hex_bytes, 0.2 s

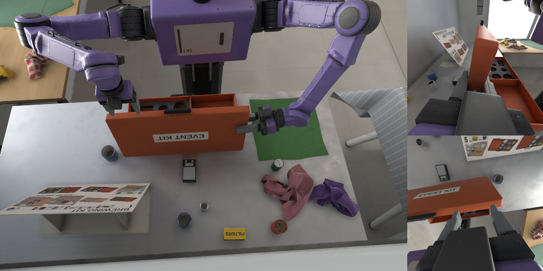R -253 749 418, 0 100 0, -100 0 -7, 69. L 119 888 430, -98 18 -10, -6 19 98, 34. Base. Camera 1111, -1 92 40, 100 1 0

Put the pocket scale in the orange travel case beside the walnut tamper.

8008008008008008004367FE8487FE816809861A4E800800800
